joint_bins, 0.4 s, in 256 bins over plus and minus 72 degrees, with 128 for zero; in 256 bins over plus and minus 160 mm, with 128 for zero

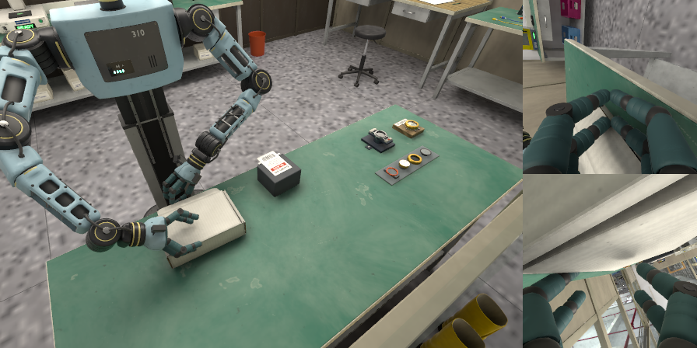R joints 74 25 -119 56 3 43 -1, 557 -36 93, 9 87 -49, -89 29 35, 63, tips 18 -41 131, 19 38 131, -19 38 131, -19 -38 131. L joints 28 38 -74 105 57 -26 -22, 363 -48 52, 19 -78 -59, -19 56 -81, 0, tips 18 6 130, 19 -7 130, -19 -7 130, -19 9 131. Torso joints 781. Base. Camera 1033 -84 752, -62 35 -70, 50 86 -1

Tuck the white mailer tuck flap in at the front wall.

132 124 121 125 137 130 143 110 128 130 128 128 128 128 128 128 128 128 128 128 127 128 132 131 115 127 131 0 128 128 128 128 128 128 128 128 128 128 128 128 127 128 128 128
